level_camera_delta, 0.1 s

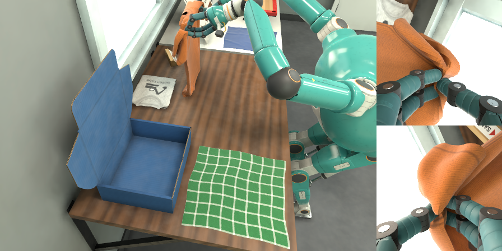R 52 489 1185, -85 50 17, 38 79 -48, 0, tips 0 -8 143, 12 8 145, -12 8 144. L 8 481 946, -85 50 18, -53 -79 -30, 0, tips 0 6 142, 12 -6 144, -12 -6 144. Base. Camera 825, 1 72 70, 100 -1 0

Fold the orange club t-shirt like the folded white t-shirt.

R514513498499500496500t500525484i500480489m500481490 L513514498499500496500t500475484i500519490m500519489 B500500500
